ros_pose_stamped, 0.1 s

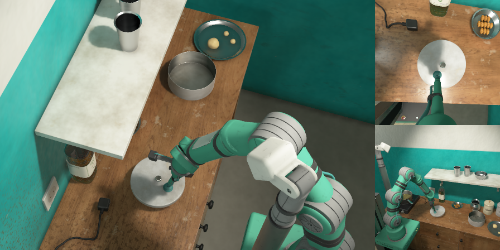R 234 473 49, 7 20 -98, 96 24 12, 0. Camera -495 279 1704, 51 10 -86, 28 -96 5
pose: {position: {x: 0.2342, y: 0.4726, z: 0.0495}, orientation: {x: -0.607, y: -0.788, z: -0.102, w: 0.036}}
gripper: {position: 0.0000}

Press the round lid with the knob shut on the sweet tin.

pose: {position: {x: 0.2686, y: 0.4739, z: 0.0849}, orientation: {x: -0.627, y: -0.772, z: -0.099, w: 0.030}}
